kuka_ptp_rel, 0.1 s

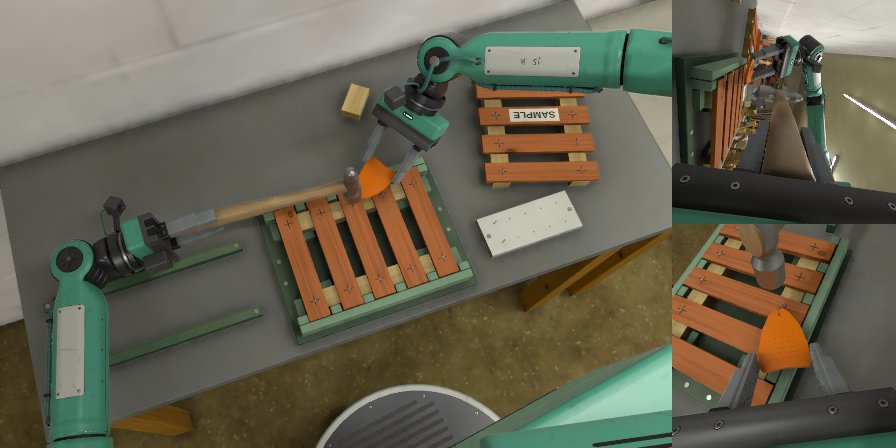R joints 80 42 -105 86 -51 59 -90, 575 -151 76, -27 60 -75, 91 42 1, 55. L joints 30 33 -34 76 137 -79 -2, 587 147 135, -12 -99 7, 3 7 100, 32. Torso joints 720. Base. Camera 198 132 1060, 30 -16 -94, -45 -89 0

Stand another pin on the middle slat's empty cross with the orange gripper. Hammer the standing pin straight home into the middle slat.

R: PTP_REL {A1 0.23, A2 2.05, A3 -0.90, A4 3.85, A5 -1.69, A6 -4.26, A7 4.36}
R: GRIP(44.9)
L: PTP_REL {A1 0.03, A2 -0.03, A3 -0.01, A4 -0.09, A5 0.00, A6 -0.04, A7 -0.02}
L: GRIP(0.3)
